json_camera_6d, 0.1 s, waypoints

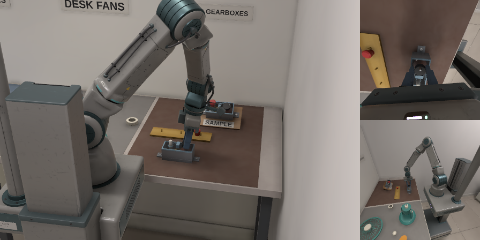R 23 76 1509, -18 86 48, -1 48 -87, 29. Base. Camera 856, 0 -88 -48
{"arm": {"position": [0.023, 0.076, 1.509], "rotation": [0.984, 0.162, 0.080, -0.009, 0.485, -0.875], "gripper": 0.029}, "base": [0.000, 0.000, 0.000]}

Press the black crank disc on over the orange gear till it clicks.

{"arm": {"position": [0.023, 0.068, 1.505], "rotation": [0.984, 0.161, 0.080, -0.008, 0.485, -0.874], "gripper": 0.000}, "base": [0.000, 0.000, -0.001]}
